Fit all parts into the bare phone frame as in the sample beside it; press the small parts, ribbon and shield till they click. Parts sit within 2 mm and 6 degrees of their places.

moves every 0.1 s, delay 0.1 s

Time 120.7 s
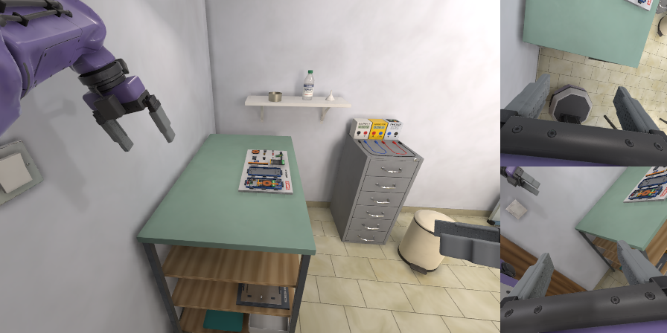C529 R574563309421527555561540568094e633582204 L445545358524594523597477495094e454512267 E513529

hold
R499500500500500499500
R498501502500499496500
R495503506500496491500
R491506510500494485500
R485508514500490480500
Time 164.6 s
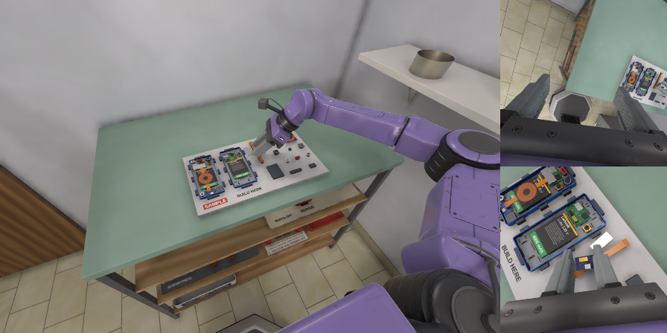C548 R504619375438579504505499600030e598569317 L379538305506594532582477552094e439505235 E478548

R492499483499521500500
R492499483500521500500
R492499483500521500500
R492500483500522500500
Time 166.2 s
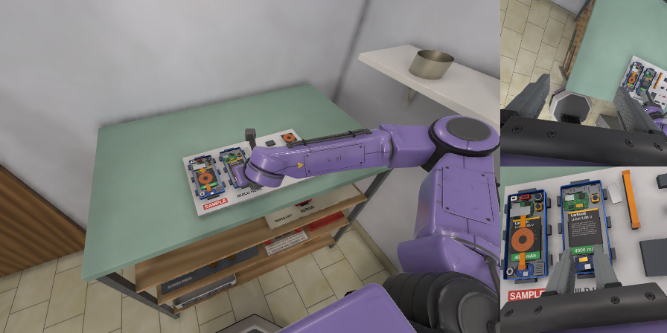C548 R494622353475578557592500540030e591564321 L379538305506594532582477552094e439505236 E478548

hold
hold
R501503499500501500500
R501506499
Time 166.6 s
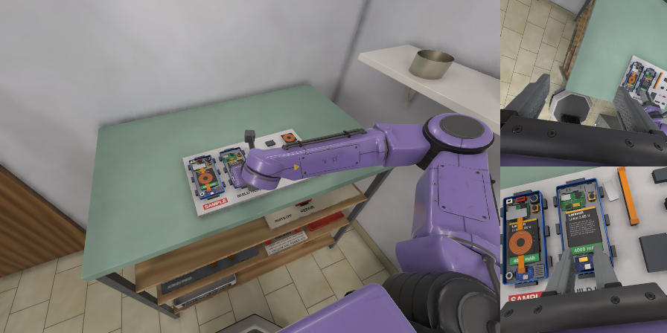C548 R494623353477578557593500537030e590564321 L379538305506594532582477552094e439505236 E478548

R501507499
R500504500
R500502500
hold
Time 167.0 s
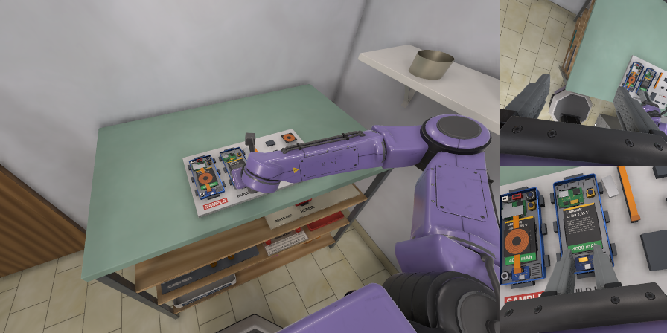C548 R495625353477578558593500537030e589564322 L379538305506594532582477552094e439505235 E478548

hold
R500500500500500500505
hold
hold
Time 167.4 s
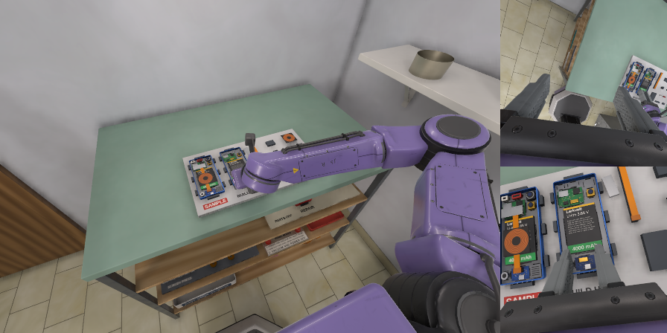C548 R495625353477578558593500537035e589564322 L379538305506594532582477552094e439505235 E478548

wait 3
R500496500
R501491500
R508487504
R517486509
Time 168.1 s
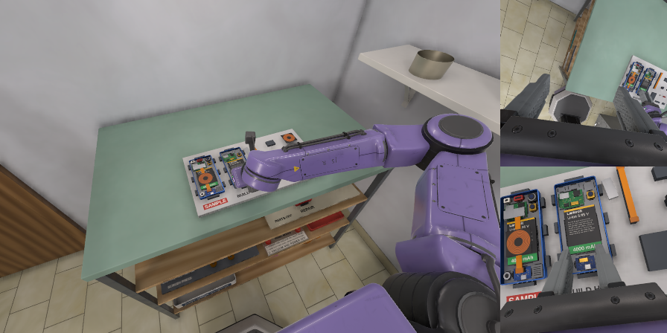C548 R495622353477578558593500537035e591563321 L379538305506594532582477552094e439505235 E478548

R529488516
R538490521500500500497
R544493525
R546495526501500500500
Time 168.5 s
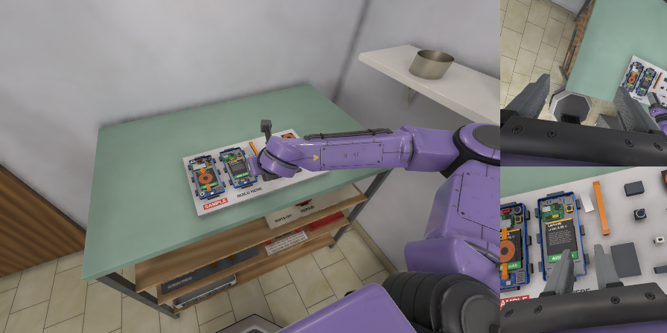C548 R506619359477579557593500537032e599564315 L379538305506594532582477552094e439505235 E478548

R547497526
R547499526
R546501525
R543502524
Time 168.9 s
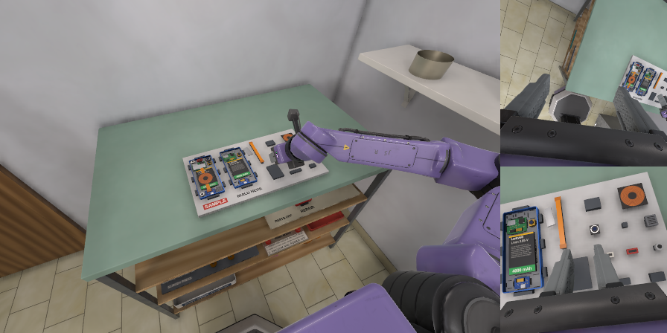C548 R526618370477578558593500537032e614570301 L379538305506594532582477552094e439505236 E478548

R537503521
R530505516501500500500
R519507510
R511507506
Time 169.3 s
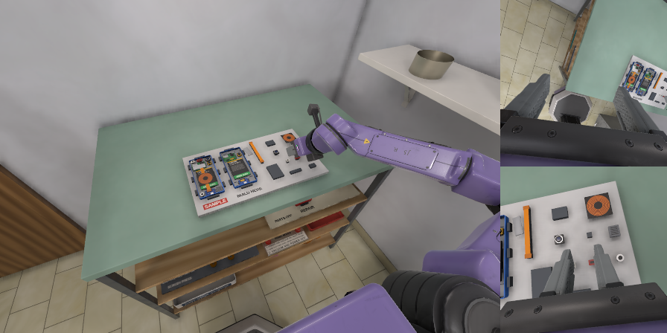C548 R538619377476578559593500537032e618573295 L379538305506594532582477552094e439505235 E478548

R504505503500500500500
hold
R500500500
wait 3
R500504500
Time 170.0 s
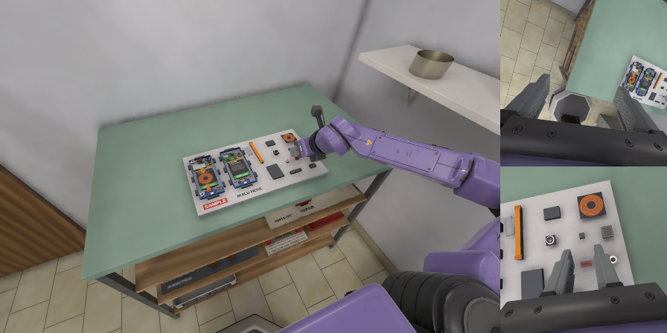C548 R539621377476578559593500537032e619573294 L379538305506594532582477552094e439505236 E478548

R500508499
R500509499
R500507500500499500500
R500504500
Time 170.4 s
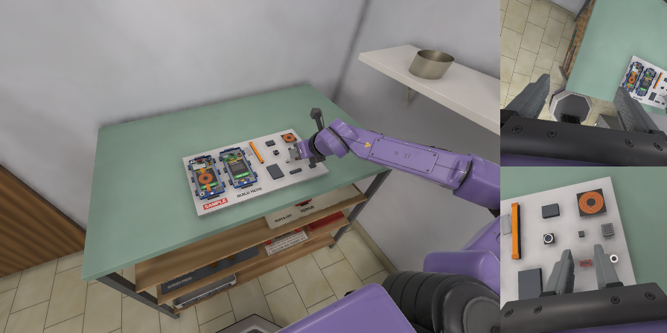C548 R539623377476578559593500537032e619574294 L379538305506594532582477552094e439505235 E478548

hold
hold
R500500500500500500484
hold
